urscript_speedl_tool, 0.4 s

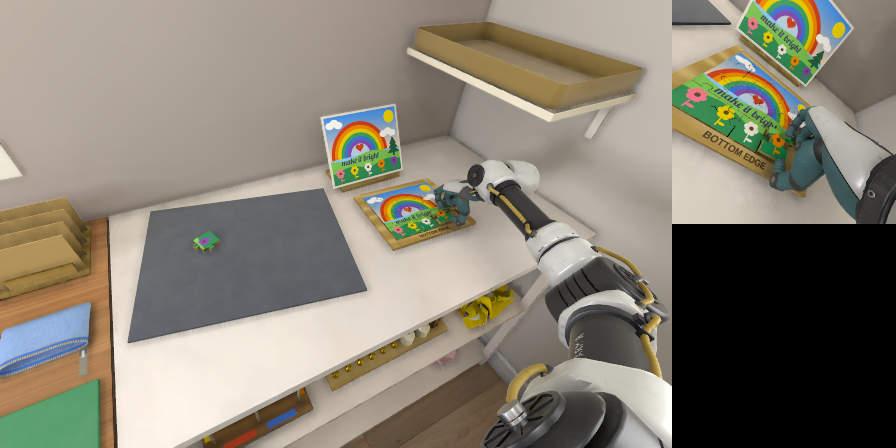R 321 558 651, -3 100 6, -42 -6 90, 24, tips 16 20 107, 17 72 108, 6 45 64, -10 43 56, -22 42 51. Base. Head -35 38. Camera 579, 3 68 73, 100 -5 0

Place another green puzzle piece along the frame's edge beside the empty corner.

speedl(in_tool([0.001, -0.002, 0.011, -0.03, -0.02, 0.01]), a=5)
rq_move(233)
set_thumb([0.000, 0.000, 0.000])
set_index([0.000, 0.000, 0.000])
set_middle([0.000, 0.000, 0.000])
set_ring([0.000, 0.000, 0.000])
set_little([0.000, 0.000, 0.000])
set_base([0.000, 0.000, 0.000])
set_head([0.00, 0.00])
